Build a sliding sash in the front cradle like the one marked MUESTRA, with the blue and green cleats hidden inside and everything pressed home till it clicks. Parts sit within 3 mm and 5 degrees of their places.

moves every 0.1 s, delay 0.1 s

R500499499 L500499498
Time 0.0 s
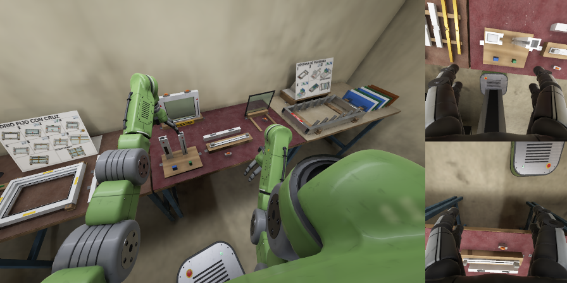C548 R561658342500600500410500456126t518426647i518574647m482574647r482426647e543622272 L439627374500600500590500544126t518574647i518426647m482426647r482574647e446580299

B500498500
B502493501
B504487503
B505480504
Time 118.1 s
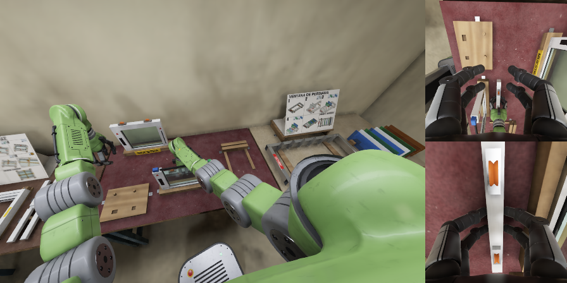C549 R455708371500600500520500402025t518479645i518519644m482520644r482479645e501619314 L376642350500600500481500598040t518528647i518472646m482471646r482528647e416590283

Ri500504501m500503501r500496501
Ri500501500r500499500
R502499498
R502498497
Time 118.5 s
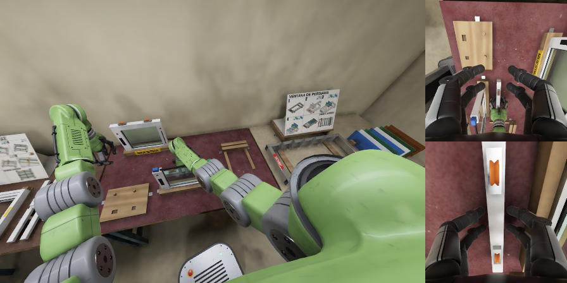C549 R455708371500600500520500402038t518473646i518527647m482527647r482473647e501619314 L376642350500600500481500598040t518528647i518472646m482471646r482528647e416590283

hold
hold
R502499499
hold
Rt500505500i500494500m500495500r500506500
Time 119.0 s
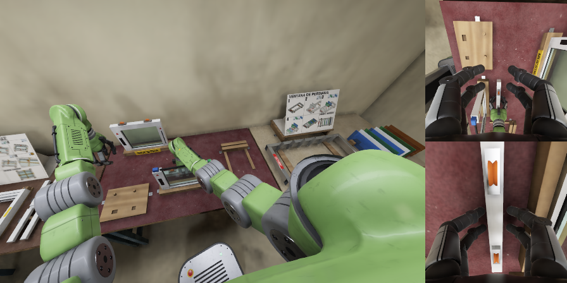C549 R455708371500600500520500402038t518473646i518527647m482527647r482473647e502620313 L376642350500600500481500598040t518528647i518472646m482471646r482528647e416590283

Rt500510500i500489500r500510500
Rt500505500i500495500m500495500r500505500
Rt500505500i500495500m500494500r500505500
Rt500499500i500499500m500495500r500500499
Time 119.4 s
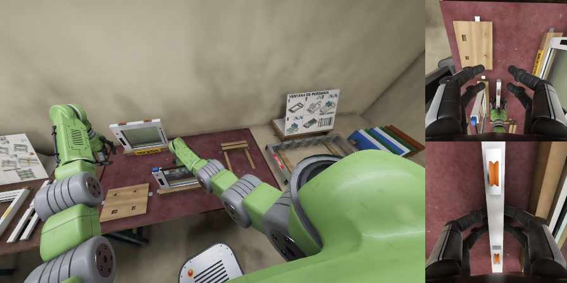C549 R455708371500600500520500402025t518480647i518520647m482521647r482479647e502620313 L376642350500600500481500598040t518528647i518472646m482471646r482528647e416590283

Rt500507498i500490497m500491497r500510497
Rt500519492i500473488m500475489r500527488
Rt500529486i500462478m500464479r500539478
Rt500526487i500464480m500466481r500536480
Rt500523489i500467482m500468483r500533483
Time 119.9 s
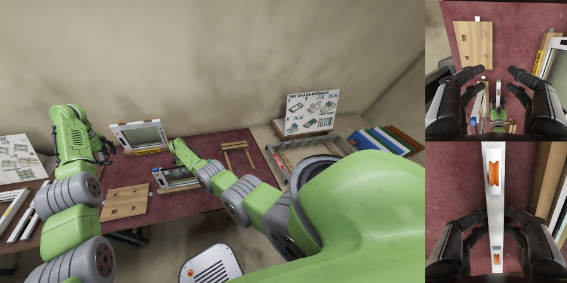C549 R455708371500600500520500402020t518482646i518518646m482518646r482482646e502620313 L376642350500600500481500598040t518528647i518472646m482471646r482528647e416590283

Rt500521490i500468484m500470485r500531485
Ri500469484m500471485r500530485
Rt500520491i500470485m500472486r500529486
hold
Rr500528486
R501497499
hold
Ri500471486m500473487r500528487
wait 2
R502485498500500502500 L509507497501500496500
